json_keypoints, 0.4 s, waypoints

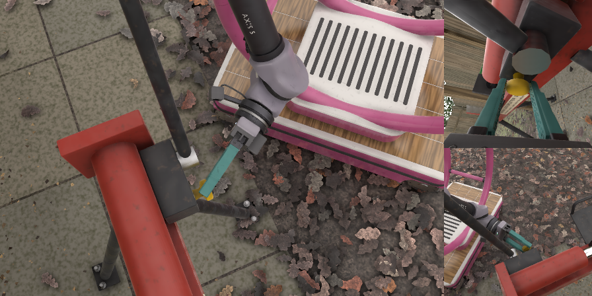R 214 629 650, 21 96 -16, 20 -20 -96, 37. Camera 102 787 1361, 15 -32 -94, -93 -37 -2
{"arm": {"points": [188.3, 513.3, 669.3, 207.9, 634.8, 677.9, 219.3, 623.3, 622.8]}}

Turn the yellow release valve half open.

{"arm": {"points": [182.5, 519.0, 686.5, 204.4, 638.1, 669.3, 222.4, 619.7, 629.8]}}
